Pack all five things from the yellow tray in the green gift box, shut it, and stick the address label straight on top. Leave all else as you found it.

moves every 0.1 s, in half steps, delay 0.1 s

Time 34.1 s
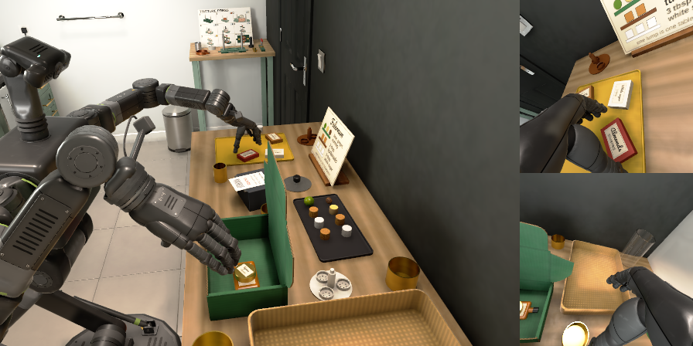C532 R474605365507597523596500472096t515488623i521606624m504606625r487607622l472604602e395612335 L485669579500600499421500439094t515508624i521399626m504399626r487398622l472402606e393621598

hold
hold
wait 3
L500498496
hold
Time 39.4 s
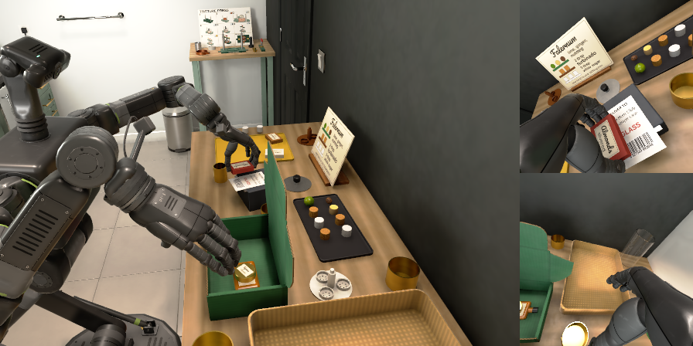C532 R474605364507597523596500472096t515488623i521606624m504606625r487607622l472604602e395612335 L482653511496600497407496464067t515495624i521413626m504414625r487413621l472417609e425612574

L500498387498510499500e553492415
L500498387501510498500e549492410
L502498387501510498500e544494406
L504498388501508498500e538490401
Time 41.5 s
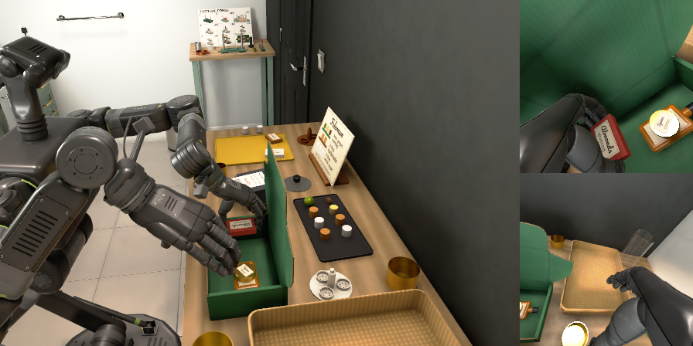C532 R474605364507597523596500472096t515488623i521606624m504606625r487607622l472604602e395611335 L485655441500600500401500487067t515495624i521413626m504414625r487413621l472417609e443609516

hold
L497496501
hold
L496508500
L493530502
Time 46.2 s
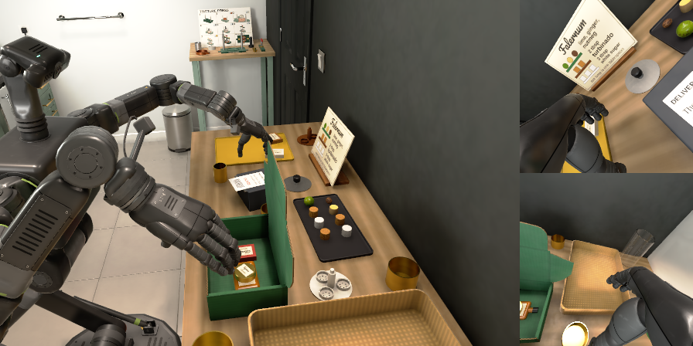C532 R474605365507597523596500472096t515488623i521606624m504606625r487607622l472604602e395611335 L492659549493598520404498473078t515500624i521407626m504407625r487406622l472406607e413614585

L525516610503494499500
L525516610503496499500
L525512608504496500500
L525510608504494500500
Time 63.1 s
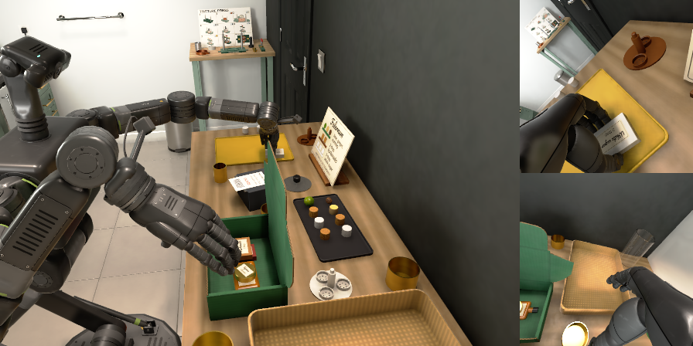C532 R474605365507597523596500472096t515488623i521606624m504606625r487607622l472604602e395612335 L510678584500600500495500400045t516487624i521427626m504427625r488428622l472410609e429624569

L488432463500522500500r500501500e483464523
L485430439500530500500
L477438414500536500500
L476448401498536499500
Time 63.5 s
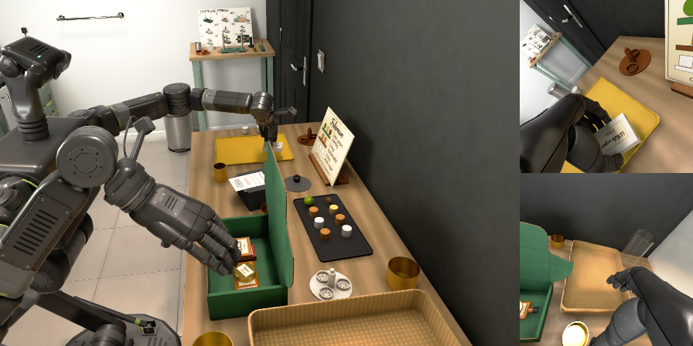C532 R474605365507597523596500472096t515488623i521606624m504606625r487607622l472604602e395612335 L508665575500600501478501402045t516488624i521427626m504428625r488428622l472410609e426618573

L472458393498536499500
L471466391501534498500e501482498
L469472390501534498500e505484493
L469476390498532499500e509488488
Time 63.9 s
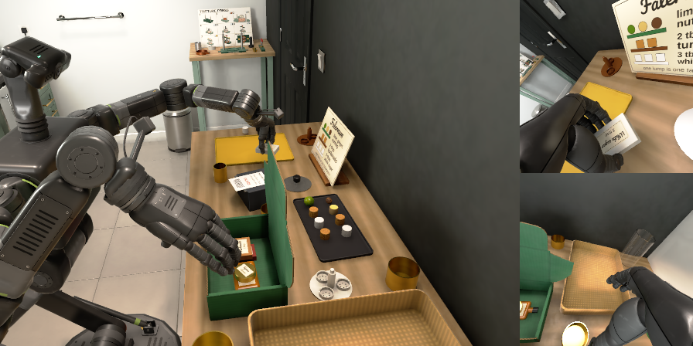C532 R474605365507597523596500472096t515488623i521606624m504606625r487607622l472604602e395612335 L502657554502600501455502411045t516488624i521427626m504428625r488428622l472410609e424615576

L467480389498532499500e513490483
L465482388499530497500e513490482
L461484389497528497500e517492477
L460486391497528497500e522496470
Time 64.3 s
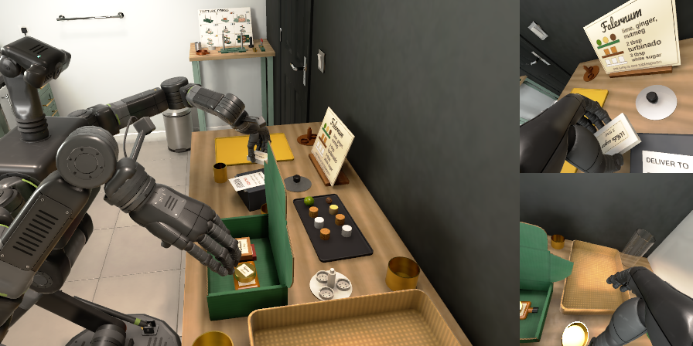C532 R474605364507597523596500472096t515488623i521606624m504606625r487607622l472604602e395612335 L496654531503600500437502423045t516488624i521427626m504428625r488428622l472410609e426612573

L462490391497528497500e524492466
L463490388497528497500t498488499m501505499
L467492389497526497500
L471496386498526499500
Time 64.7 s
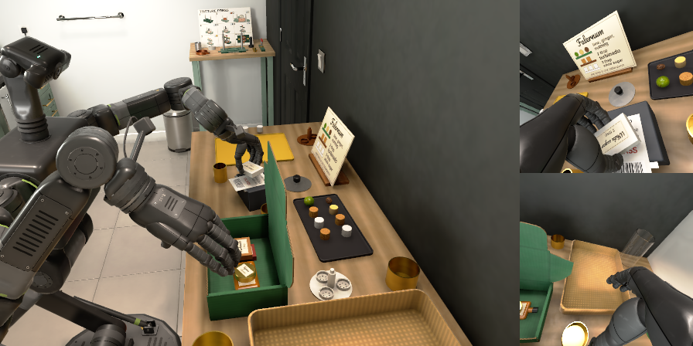C532 R474605364507597523596500472096t515488623i521606624m504606625r487607622l472604602e395612335 L488652508506600498423503436045t515488624i521428626m504428625r488428622l472410609e431611566

L477500386498526499500
L481500386500526500500e532490427
L488500386499528502500t501487499i500506499
L492500386501530503500
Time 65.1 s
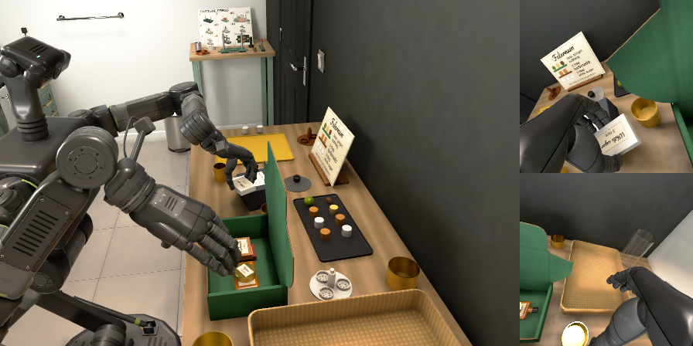C532 R474605364507597523596500472096t515488623i521606624m504606625r487607622l472604602e395612335 L484652485505600497413503451045t514488625i521428626m504428625r488428622l472410609e437611553

L498504386501530503500
L501504385503530503500
L504506388503530503500e515494405
L504506393503528503500
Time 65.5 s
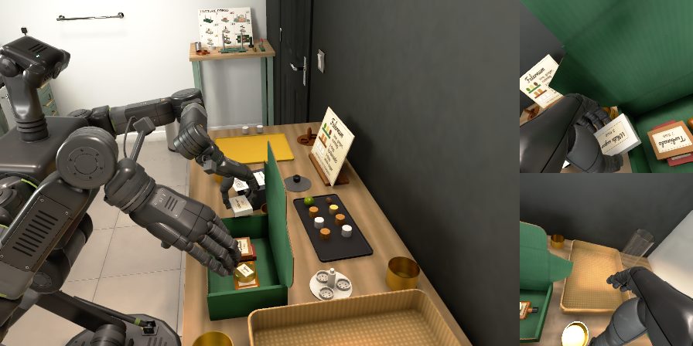C532 R474605364507597523596500472096t515488623i521606624m504606625r487607622l472604602e395611335 L484653461502600498404501471045t515488625i522428626m504428625r488428622l472410609e442610535

L506506412504524501500
L504508438502520501500
L502506471
hold
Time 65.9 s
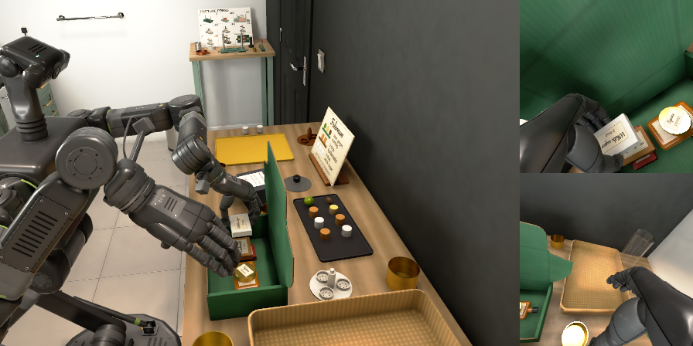C532 R474605364507597523596500472096t515488623i521606624m504606625r487607622l472604602e395611335 L485655444500600500401500486045t515488625i522428626m504428625r488428622l472410609e444610520

hold
hold
L497498501
L498508499t502487499
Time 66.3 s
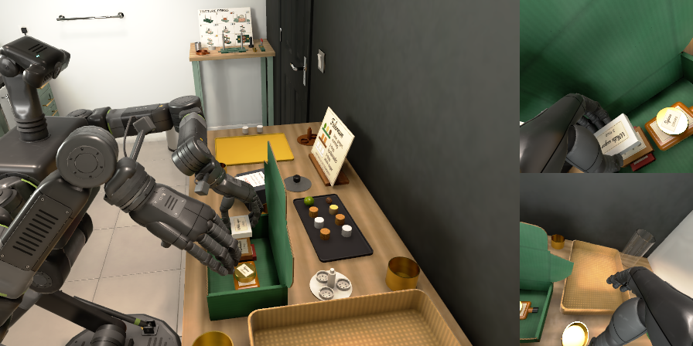C532 R474605365507597523596500472096t515488623i521606624m504606625r487607622l472604602e395611335 L485655444500600500401500487045t515488625i522428626m504428625r488428622l472410609e444611520

L497528501500502500500
L497546503
L499556504
L497552501
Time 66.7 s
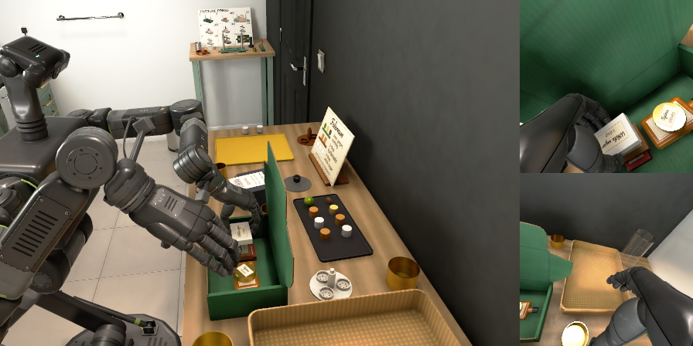C532 R474605364507597523596500472096t515488623i521606624m504606625r487607622l472604602e395611335 L485662444500600500401500487045t516488625i522428626m504428625r488428622l472410609e444614520

L497544501e502518494
L497528501
hold
Lt499487499
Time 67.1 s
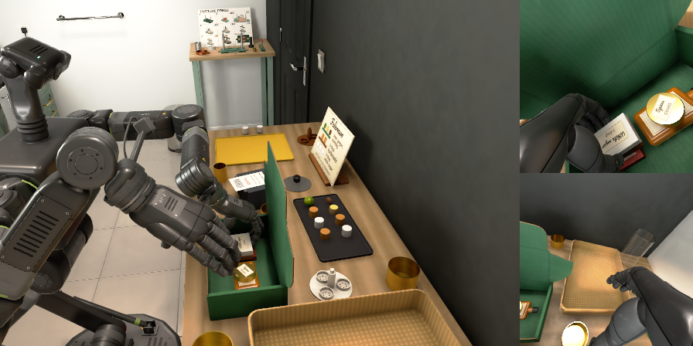C532 R474605364507597523596500472096t515488623i521606624m504606625r487607622l472604602e395612335 L485670444500600500401500487045t516488625i522428626m504428625r488428622l472410609e444618520

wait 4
L497498503
hold
hold
hold
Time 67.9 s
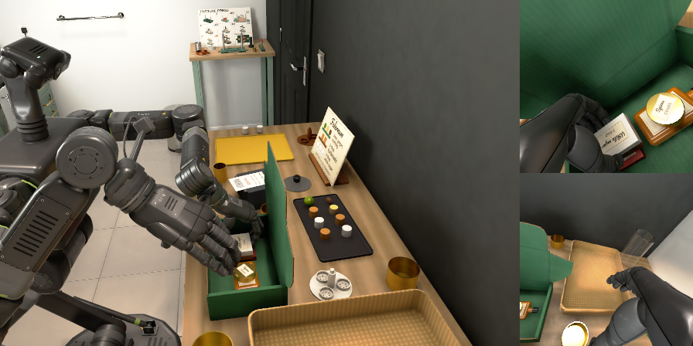C532 R474605364507597523596500472096t515488623i521606624m504606625r487607622l472604602e395612335 L485670444500600500401500487045t516488625i522428626m504428625r488428622l472410609e444618520

L499496504t500493499i500503499m500502499
Lt500501500i500501500m500501500r500501500
L497494503i500499500m500499500r500499500l500499500
L497494501t500501500i500498500m500498500r500498500l500498499
L497494501t500501500i500497500m500497500r500497500l500497499
L499492502t500502500i500497500m500497500r500496500l500496499
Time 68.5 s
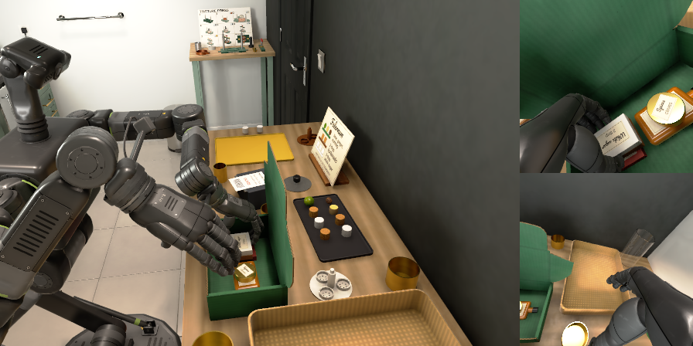C532 R474605364507597523596500472096t515488623i521606624m504606625r487607622l472604602e395612335 L485670445500600500401500487049t516490625i522426626m504427626r488427622l472410609e444618520

L497484501t500503500i500492500m500492500r500492500
L497476501498502499500t499500500i500494500m500494500
L494464498496506499500t499498500l500499500
L493454497494508500500t499496500l500501500
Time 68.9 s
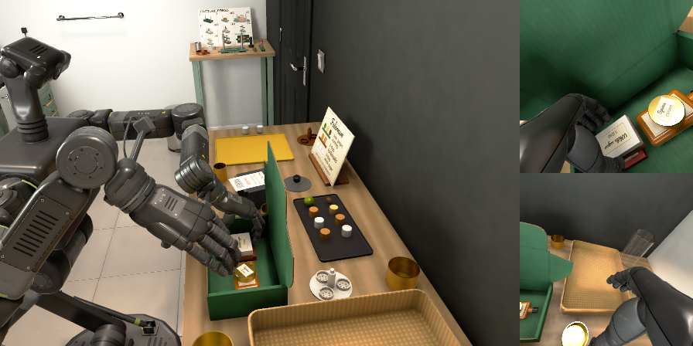C532 R474605364507597523596500472096t515488623i521606624m504606625r487607622l472604602e395612335 L485667444500600499401500488058t516492625i522419626m504420626r488420622l472408608e444617520

L489442502491508501500t500496500i499500500l500502501
L486436508492506499500l500504501
L486440508494506500500l500504501
L490452505l500504500e496470505
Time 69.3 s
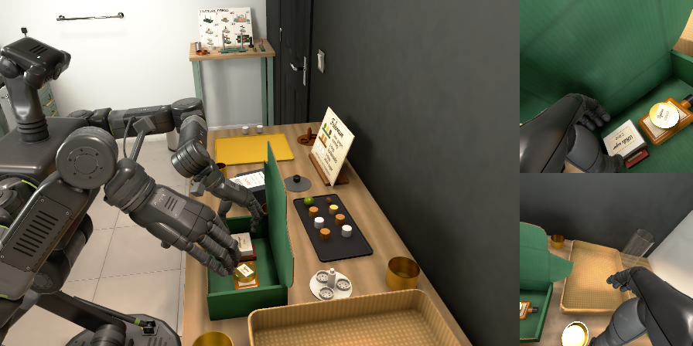C532 R474605364507597523596500472096t515488623i521606624m504606625r487607622l472604602e395612335 L483657444500600494400500493054t515488625i521419626m504419626r488419622l472410609e444613524

L493472502l500503500e497482503
L496486500l500503500
hold
hold
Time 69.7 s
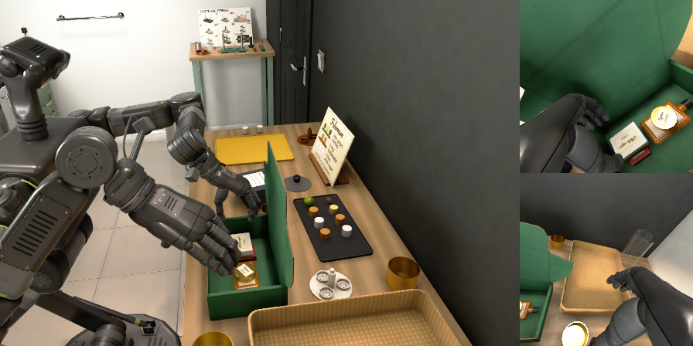C532 R474605364507597523596500472096t515488623i521606624m504606625r487607622l472604602e395611335 L482651444500600493400500495054t515488625i521419626m504419626r488419622l473415609e443610525

L499498504
R497490503 L497492503e501510498
R495476502e503490503 L497476503499500497500e500524494
R495458502501500498500e507476505 L497458501e497528486
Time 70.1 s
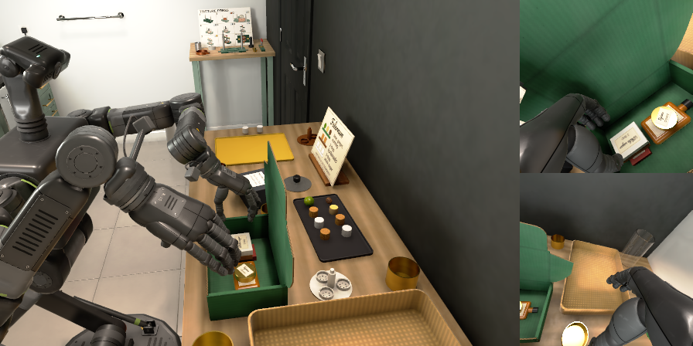C532 R474604364507597523596500472096t515488623i521606624m504606625r487607622l472604602e395611335 L482650444500600493400500495054t515488625i521419626m504419626r488419622l473416609e444610525

R494446504e508466507 L497446501e493522480
R497440503e511458511 L497444501e490516475
R499450502e508460507 L497452503e490510477
R501458503e504464506 L499460502e488508476
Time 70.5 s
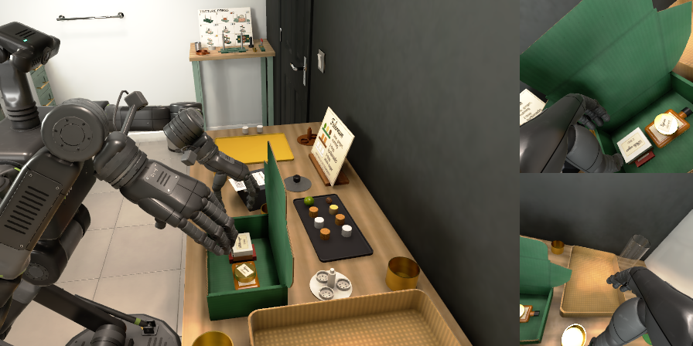C532 R473593364507597523596499472096t515488623i521606624m504606625r487607622l472604602e397605337 L482639444501600493400501495054t515488625i521419626m504419626r488419622l473416609e442614522

R501466503e497466501 L501468503e486512475
Re496476499 L499480502499500502500e484522475
L499494504e489528479
Le495518490
